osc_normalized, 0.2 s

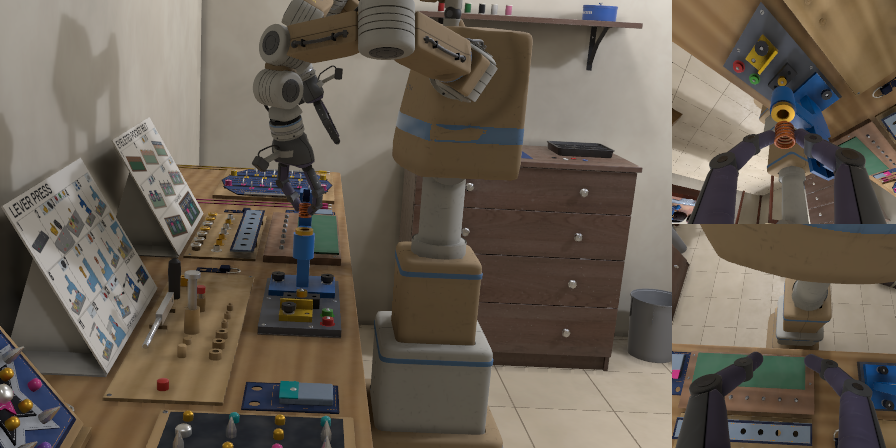R 256 -80 280, -51 -2 -86, -1 100 -1, 47, tips 0 -33 146, 0 32 146. L 314 351 207, -24 -25 -94, 71 -70 1, 18, tips 0 19 145, 0 -16 145. Base. Camera 300 1895 562, -3 -97 -24, -100 2 5

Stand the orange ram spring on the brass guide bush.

[0.003, -0.002, -0.001, 0.000, 0.000, 0.000, 0.24, 0.000, 0.000, 0.000, 0.000, 0.000, 0.000, -0.004, 0.009, -0.020, 0.000, 0.000, 0.000, 0.94, 0.000, 0.000, 0.000, 0.000, 0.000, 0.000, 0.000, 0.000, 0.000]
